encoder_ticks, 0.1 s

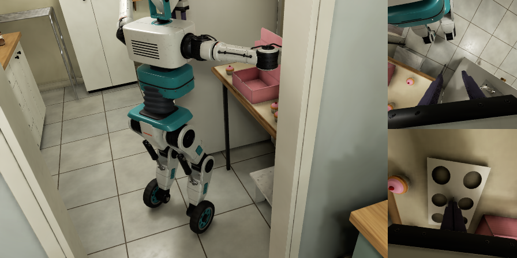R joints 80 92 -83 70 106 -83 -76, 372 -624 906, 15 21 -97, -81 59 0, 1. L joints 130 38 -96 111 126 -96 74, 348 132 1119, 0 0 -100, 0 100 0, 55. Torso joints 348. Base. Camera -1061 -1085 1679, 63 54 -56, 60 -80 -9
2955,3091,1101,2850,3256,1101,1178,1,3522,2475,957,3312,3481,957,2888,55,348,0,0,2048

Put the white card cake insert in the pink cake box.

2961,3091,1111,2849,3251,1086,1178,0,3522,2475,957,3312,3481,957,2888,55,348,0,0,2048
